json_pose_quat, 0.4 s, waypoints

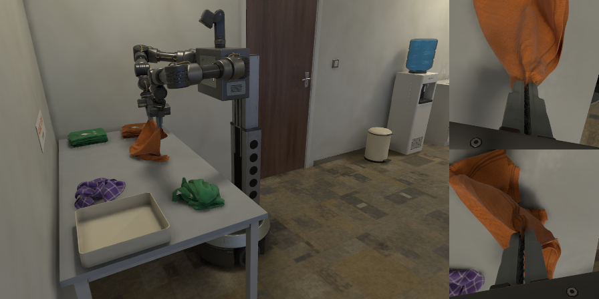R 461 -127 997, -1 28 -96, -100 -1 0, 4. L 457 52 997, 1 -29 -96, -100 -1 0, 3. Base. Camera 840 1627 1454, -41 -84 -36, -89 45 -2
{"right": {"position": [0.461, -0.127, 0.997], "rotation": [0.100, -0.703, 0.696, 0.103], "gripper": 0.004}, "left": {"position": [0.457, 0.052, 0.997], "rotation": [0.101, 0.704, -0.696, 0.103], "gripper": 0.003}, "base": [0.000, 0.000, 0.000]}

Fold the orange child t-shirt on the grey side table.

{"right": {"position": [0.474, -0.126, 1.065], "rotation": [0.108, -0.701, 0.695, 0.116], "gripper": 0.006}, "left": {"position": [0.468, 0.070, 1.064], "rotation": [0.107, 0.703, -0.695, 0.111], "gripper": 0.006}}
